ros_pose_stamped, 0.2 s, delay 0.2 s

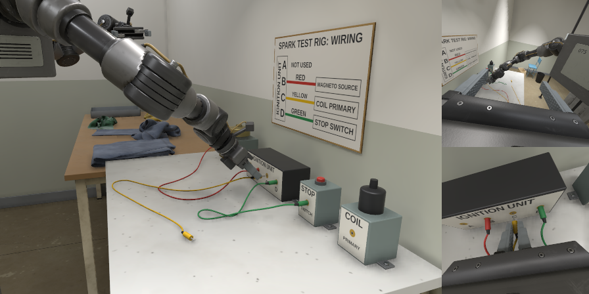R 563 -494 59, 62 -28 -73, -41 -91 0, 11. L 493 58 494, -33 -94 -9, -94 34 -5, 110. Base. Camera -163 -1102 383, 67 70 -25, 72 -69 0
right_pose: {position: {x: 0.5633, y: -0.4944, z: 0.0594}, orientation: {x: 0.910, y: -0.195, z: 0.359, w: 0.077}}
right_gripper: {position: 0.0108}
left_pose: {position: {x: 0.4932, y: 0.0584, z: 0.4938}, orientation: {x: 0.412, y: -0.614, z: 0.402, w: 0.540}}
left_gripper: {position: 0.1100}
base: {forward: 0.0000, left: 0.0000, turn_left: 0.000}

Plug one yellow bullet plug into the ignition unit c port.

right_pose: {position: {x: 0.5768, y: -0.5002, z: 0.0590}, orientation: {x: 0.909, y: -0.196, z: 0.359, w: 0.077}}
right_gripper: {position: 0.0000}
left_pose: {position: {x: 0.4936, y: 0.0584, z: 0.4936}, orientation: {x: 0.412, y: -0.614, z: 0.402, w: 0.540}}
